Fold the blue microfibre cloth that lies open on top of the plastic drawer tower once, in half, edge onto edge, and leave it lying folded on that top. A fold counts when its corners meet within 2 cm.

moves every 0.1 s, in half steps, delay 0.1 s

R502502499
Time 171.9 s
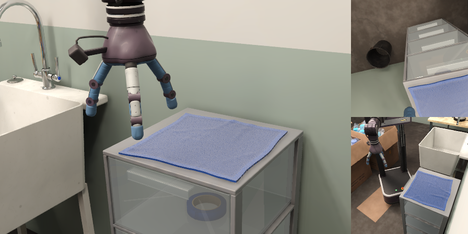C521 R477568423500600500486500599142t500418647i571541647m429541647e453507428

R499502517500502500500t500506500i495497500m505497500
R496502543500506500500t500512500i490494500m510494500
R490502580500512500500t500511500i490494500m510494500
R484502609500518500500t500509499i491495499m509495499
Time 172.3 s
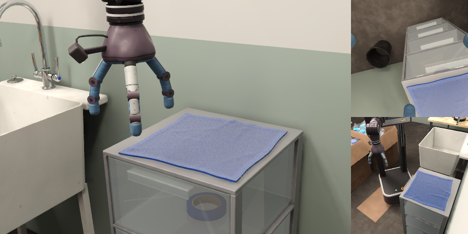C521 R476568427500600500488500599129t500427647i563536647m437536647e452507430

R481502628500520500500t500506500i491495500m509495500
R481502635500522500500t500505500i490495500m510495500
R481502635502522499500t500506500i490494500m510494500
R481502635502522501500t500507500i490494500m510494500
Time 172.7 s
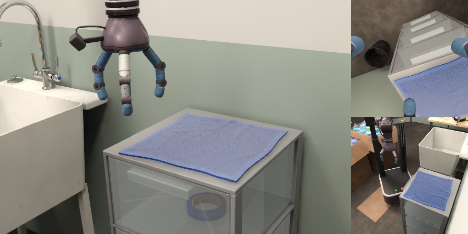C521 R473568452500600499502501600103t500437647i550529647m450529647e448507453

R479502635502522501500t500508500i490494500m510494500
R479502635501522502500t500508500i490494500m510494500
R479502635500522500500t500508500i490494500m510494500
R481502635502522499500t500508500i490494500m510494500
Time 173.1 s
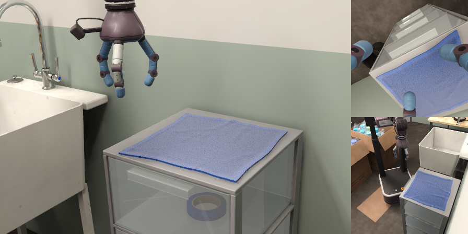C521 R469568473500600499514501599081t500446647i540523647m460523647e445507467

R482502630502520499500t500508500i489494500m511494500
R482502622502518499500t500511500i489494500m511494500
R485500605502516499500t500512500i489494500m511494500
R487500583502514501500t500512500i495497500m505497500
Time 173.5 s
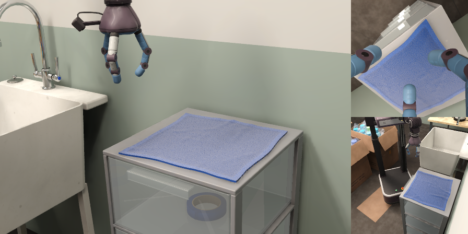C521 R466568496500600499526501597054t500457647i527516647m473516647e443507486

R492500552502510501500t500512500i495497500m505497500
Rt500513500i496498500m504498500
Rt500504499i494496498m506496498
R501500498t500514494i480488490m520488490
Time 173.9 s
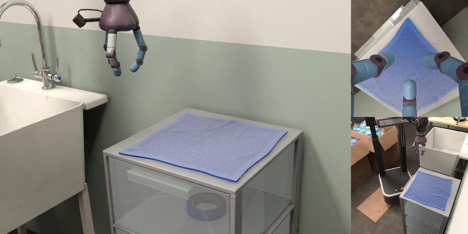C521 R465568506500600500531500595032t500473647i520512647m480512647e442507496

Rt500504500i500499500m500499500
Rt500508498i492496497m508496497
Rt500497503i509506504m490506504
hold
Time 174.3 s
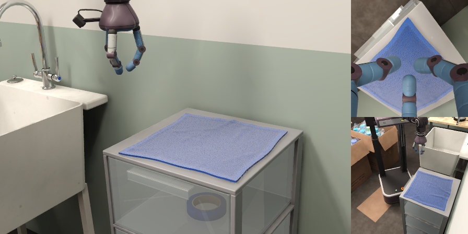C521 R465568506500600500531500595015t500481644i512507644m488507644e442507496

R501506498e499506502
R501518498e499518502
R501532498e499532502
R501546498e499544502
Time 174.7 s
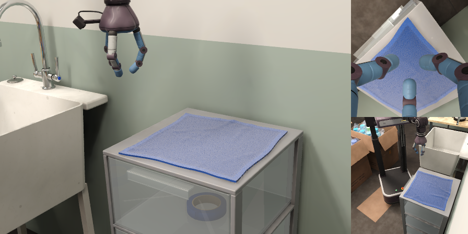C521 R465570506500600500531500595029t500477647i519511646m480511646e442507496

R501558498e499552502
R499568498e499556502
R499568498e499556502
R499570498e499554504
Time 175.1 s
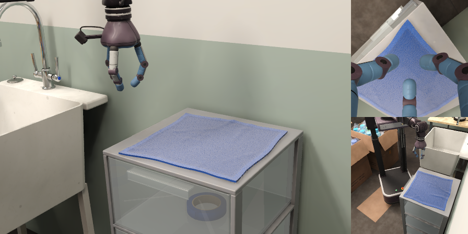C521 R465579506500600500531500595029t500477647i519511646m480511646e442516496

R502568499e501554504
R502570499e501554504
R501568498e501554504
R501568498e499554502
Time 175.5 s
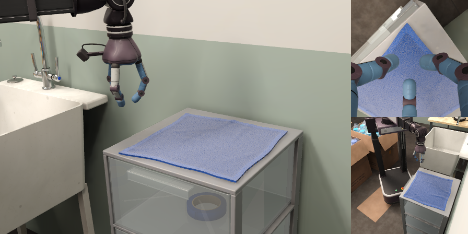C521 R465590506500600500531500595029t500477647i519511646m480511646e442529496

R501570498e499554502
R501568498e501554502
R501568498e499554502
R501568498e499554502
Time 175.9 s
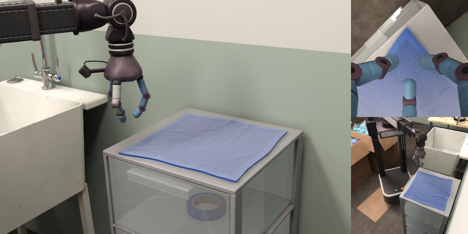C521 R465599506500600500531500595029t500477647i519511646m480511646e442536496

R501568498e499554502
R501568498e499554502
R499564498e499554502
R500558500e499554502
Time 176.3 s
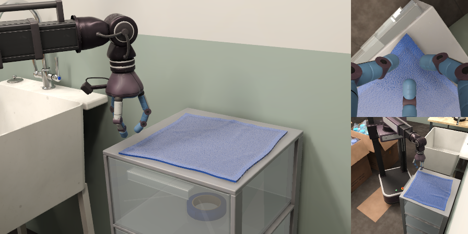C521 R465609506500600500531500595029t500477647i519511646m480511646e442546496

R500546500e499544504
R502528499e501528504
hold
hold
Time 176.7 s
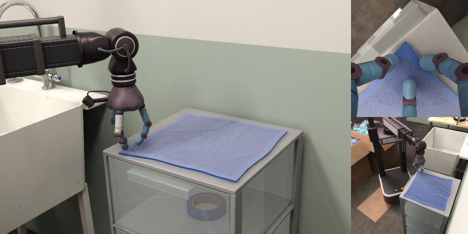C521 R465616506500600500531500595029t500477647i519511646m480511646e442554496

hold
R502500493
R502500491
R502500491
hold
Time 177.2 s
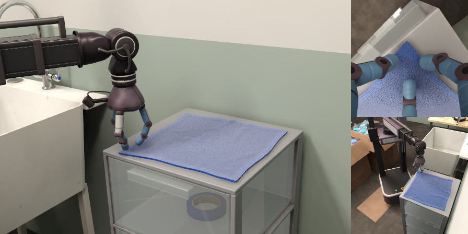C521 R465616505500600500531500595029t500477647i519511646m480511646e442555495

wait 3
R501500498
hold
hold
R501500498
R501502498
hold
R501504498
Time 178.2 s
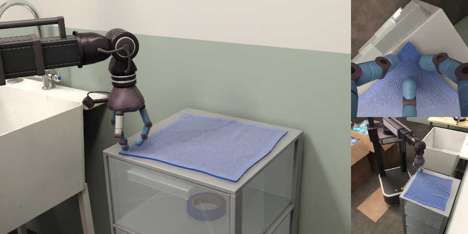C521 R465616505500600500531500595029t500477647i519511646m480511646e442555495

R501506498
R501508498
R501510498
R501512498
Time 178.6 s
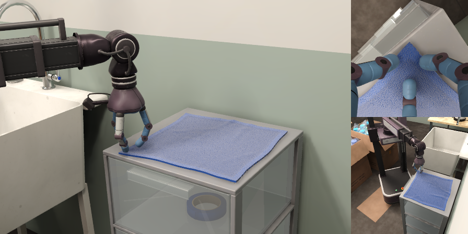C521 R465617505500600500531500595029t500477647i519511646m480511646e442555495

R502512499
R502512499
R500512500
R499512498
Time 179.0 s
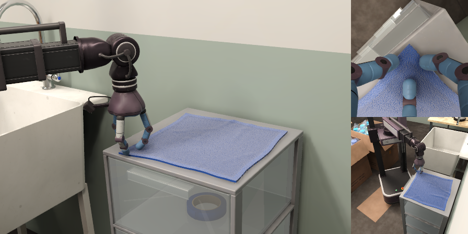C521 R465619505500600500531500595029t500477647i519511646m480511646e442557495

R499512498
R501500498m500500501e501500502
Ri501500501
hold
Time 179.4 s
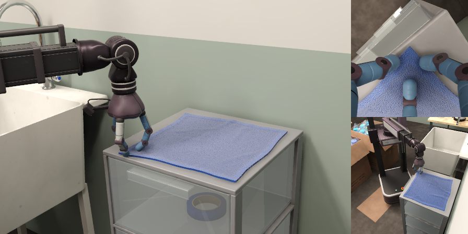C521 R465620504501600500531500595029t500478646i519512646m481512646e442559495

R502502501
hold
Rt500501500i499499500m500500501
Ri498499499m501500500
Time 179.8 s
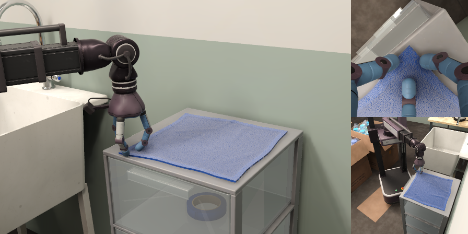C521 R465620505500600500531500595029t500477647i520511647m481510646e442558495

Rt500513495i484491492m515492493
Rt500523488i472484482m527485483
Rt500524486i471483479m529484479
Rt500521487i473485478m527486478
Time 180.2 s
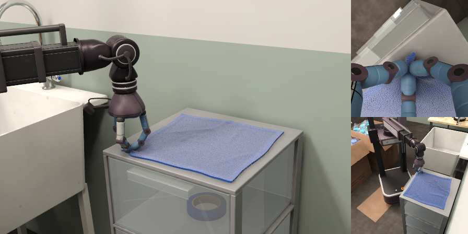C521 R465620505500600500531500595004t500489642i509504641m491504641e442558495

Rt500522486i472485477m528485477
Ri472485476m528485476
Rt500523485i471485475m529485475
hold
hold
Ri471484475
hold
Rt500523484
Ri471484474
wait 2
R501494498
R501480498e499480502
R501462498e499462502
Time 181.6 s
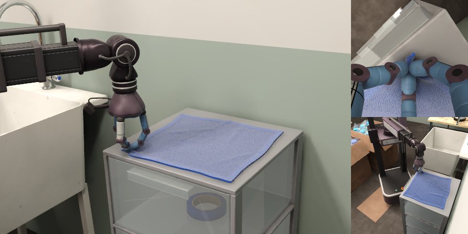C521 R465619505500600500531500595003t500490643i508504642m491504642e442558495

R500450500e499450502
R500448500e499448502
R500460500e499460502
R501478498
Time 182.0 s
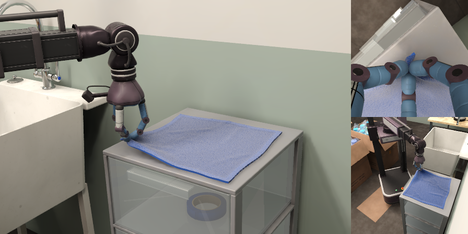C521 R465611505500600500531500595003t500490643i508504642m491504642e442551495

hold
hold
hold
hold
R512500513500484500500
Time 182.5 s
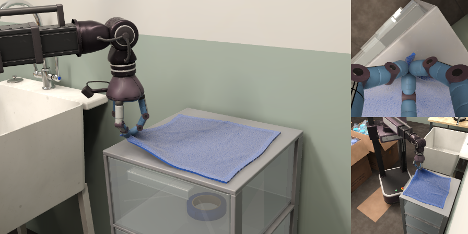C521 R465610505500600500531500595003t500490643i508504642m491504642e442548495

R527500528500468500500
R545500547500448500500
R555500559500436500500
R559500566500426500500
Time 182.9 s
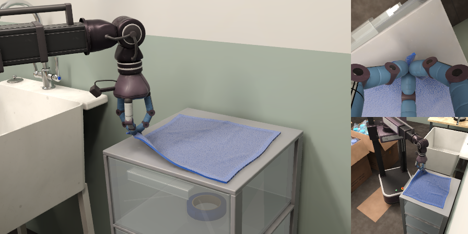C521 R470610510500600500511500599003t500490643i508504642m491503642e446548499

R561500566500424500500
R561500566500424500500m530485474
R561500566502424499500
R561500566502424499500
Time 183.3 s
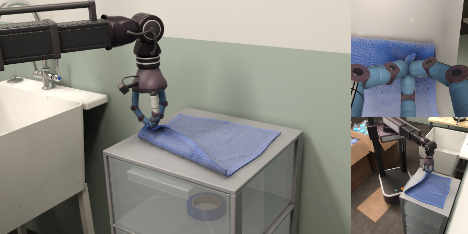C521 R481610522500600500466500594003t500490643i508504642m491503642e457548509

R561500566502424499500
R561500567500424500500
R561500566500426500500
R558500562500428500500
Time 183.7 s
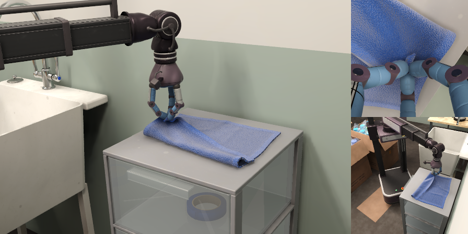C521 R493610535500600500424500565002t500490643i507504642m490502642e471548523

R554500557502434499500
R545500547502444499500
R535500535502458499500
R520500519500476500500
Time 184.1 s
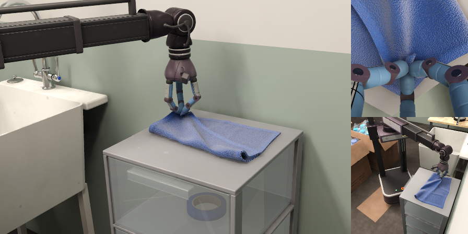C521 R500610544500600500407500537002t500490643i507504642m490502642e478548530

hold
hold
hold
R502500499500500500500i472484475m530486475
Rt500512492i482490486m521492486
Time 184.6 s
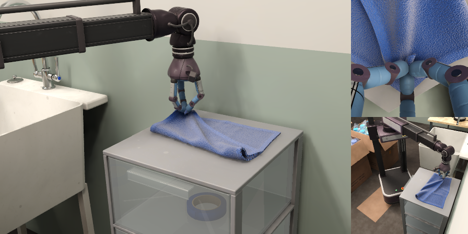C521 R502610546500600500405500530002t500490643i507504642m490502642e480548533

R500500500t500492501i505503500m498505500
Rt500476503i522513504m481515504
Rt500474504i525515505m478517505
Rt500482503i521513504m481513504
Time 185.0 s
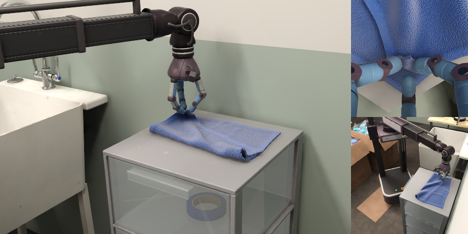C521 R502610546500600500405500530029t500475645i518510644m481510644e480548533

Rt500494501i509505501m492505501
Ri502501500
hold
R502500499i499500500
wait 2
R500500500
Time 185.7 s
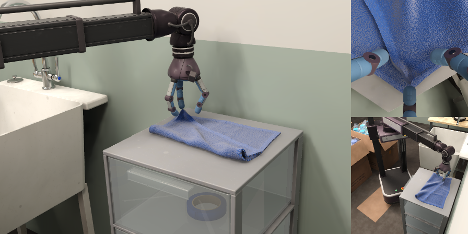C521 R502610546500600500405500530056t500464647i531518647m469518647e480548533

hold
R500500500504500499500
R501496496525500499500
R505488488550502500500
R519474465568520503500
R534460444572544510500t500503500i498498500m502498500
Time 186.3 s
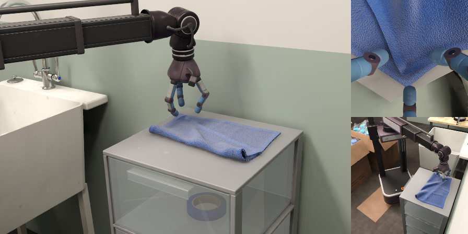C521 R502609546500598517405495530056t500464647i531518647m469518647e480548526

R540460436555572524500t500509500i493496500m507495500
R539470443537592539500t500512500i490494500m510494500
R535482454519604551500t500504499i495497499m505498499
R532490459512606557500t500514494i482490492m518490492
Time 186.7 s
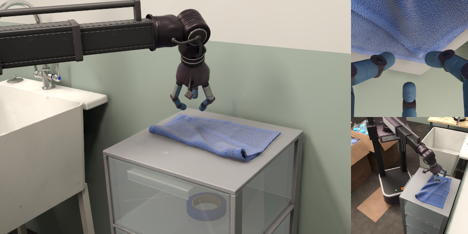C521 R509602536502588547428468562038t500474647i524514647m476514647e483548501

R530494460509606560500t500503500i497498500m503498500
R527496459507606560500t500507498i491495497m509495497
R527496459506606563500t500516493i481489489m519489489
R528498461506606563500t500499501i500500501m500500501
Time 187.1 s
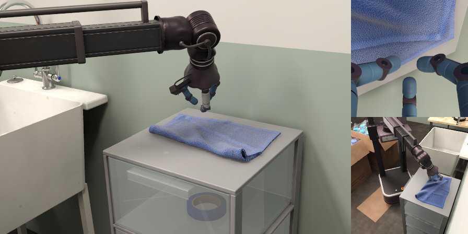C521 R514601530502586551494449586018t500481644i514508643m486508643e488548493

R528498461504604563500t500492504i510506505m490506505
R527500463504604563500i513508507m487508507
R525500465504604563500
R525500465504606563500
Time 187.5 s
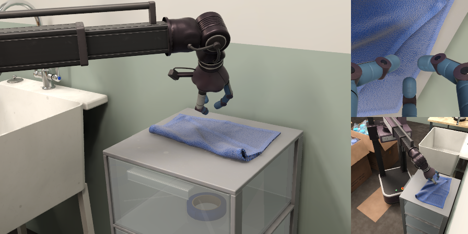C521 R518600523502585552563459566027t500478646i518510646m482510646e492548486

R527500463502606564500
R527500463502604564500
R527502463500604565500
R525502464500604565500
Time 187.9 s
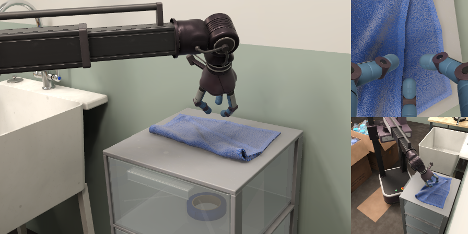C521 R523600517502585552599490511029t500477646i520511646m480511647e496548481

R525502465500604565500
R525502465500606565500
R527504465500606563500
R525504464498606563500
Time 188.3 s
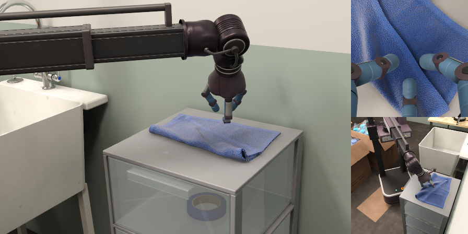C521 R527601511502586552583528451029t500477646i520511646m480511647e501548476

R525506464497606561500
R527506463497606561500
R529508462495606560500
R528510461492608559500
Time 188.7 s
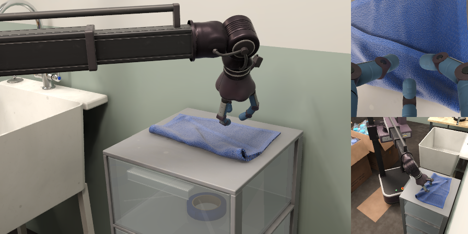C521 R532602504502587549514548413029t500477646i520511646m480511647e506548471

R528514461487608556500
R530520460481606549500
R531530464461588537500
R528538469442564523500
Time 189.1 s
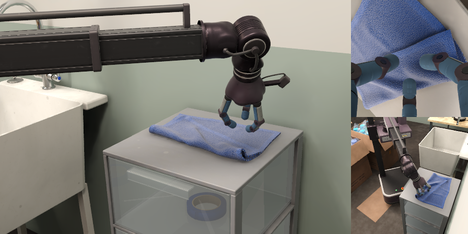C521 R536604498502591540453536420029t500477646i520511646m480511647e510548470

R520532482434534511500
R510520493440514503500
R504508499461504501500
R502502499479500500500
